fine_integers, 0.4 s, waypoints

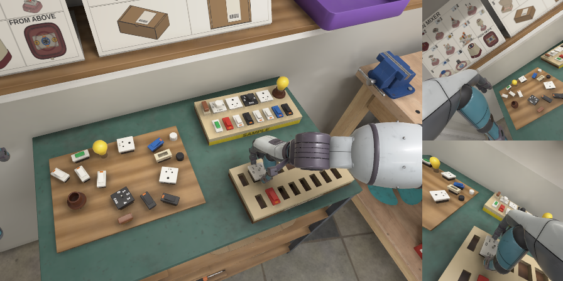R 655 -243 76, -8 8 -99, 100 3 -8, 30, tips 22 23 153, 22 92 155, 9 56 78. L 610 330 412, 0 0 -100, -100 0 0, 119, tips 22 14 152, 30 -130 154, 6 -130 154. Base. Camera 311 92 862, 52 -24 -82, -35 -94 5
65474,-24287,7581,-21091,-21715,-36,3016,2190,2343,15305,2191,9170,15464,852,5629,7840,61012,32987,41183,22187,-22212,38,11900,2153,1368,15190,2991,-12963,15359,582,-13014,15448,0,0,0

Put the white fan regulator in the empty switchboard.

65906,-24777,7211,-21101,-21714,-55,1591,2308,4419,14920,2472,7103,15055,854,5639,7842,61000,33011,41220,22202,-22212,8,11900,2152,1368,15190,2991,-12963,15359,582,-13013,15448,5,-23,-1
